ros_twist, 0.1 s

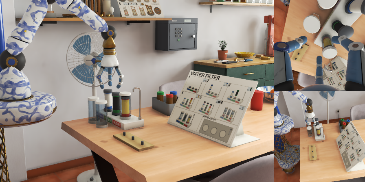R 478 141 211, 1 0 -100, 80 60 0, 70, tips 0 -43 147, 37 21 146, -37 22 146. Base. Camera 671 -1497 519, -4 98 -20, 100 4 0

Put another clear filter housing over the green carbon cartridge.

twist: {linear: {x: -0.108, y: -0.025, z: -0.081}, angular: {x: 0.06, y: 0.05, z: 2.15}}
gripper: {position: 0.070}
thumb: {thumb_x: 0.000, thumb_y: 0.000, thumb_z: 0.000}
index: {index_x: 0.000, index_y: 0.000, index_z: 0.000}
middle: {middle_x: 0.000, middle_y: 0.000, middle_z: 0.000}
cmd_vel: {linear: {x: 0.000, y: 0.000}, angular: {z: 0.00}}
